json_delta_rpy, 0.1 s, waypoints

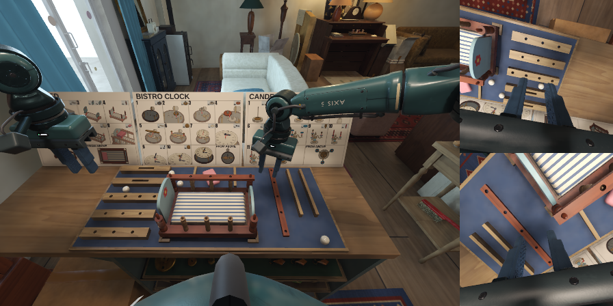R 493 -116 155, -6 3 -100, 43 91 0, 32. L 401 329 266, 0 0 -100, 0 100 0, 28. Base. Head 0 41. Camera 113 0 560, 75 0 -66, 0 -100 0

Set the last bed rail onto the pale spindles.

{"right": {"position": {"x": -1.3, "y": -33.9, "z": -61.4}, "rotation": {"roll": -1.3, "pitch": -2.2, "yaw": 16.2}}, "left": {"position": {"x": -0.6, "y": -0.9, "z": -0.2}, "rotation": {"roll": 0.2, "pitch": 0.4, "yaw": -0.1}}, "base": {"forward": -0.6, "left": 0.4, "turn_left": 0.0}, "head": {"pan": -0.2, "tilt": -0.1}}
